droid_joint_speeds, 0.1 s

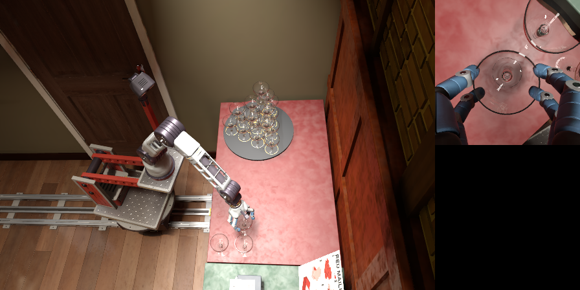R joints 21 30 106 -8 30 111, 865 -226 116, 21 -15 -97, -58 -81 0, 75, tips 19 -47 147, 18 44 147, -18 40 147, -18 -44 147. Torso joints 312. Base. Camera 1168 -876 1852, -27 50 -82, 95 28 -13

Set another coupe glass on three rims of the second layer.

[-0.15, -0.31, 0.11, 0.17, 0.18, -0.30, 0.53, 0.000, 0.000, 0.000, 0.000, 0.000, 0.000, 0.000, 0.000, 0.000, 0.000, 0.000, 0.000, 0.000, 0.000, 0.000, 0.00]
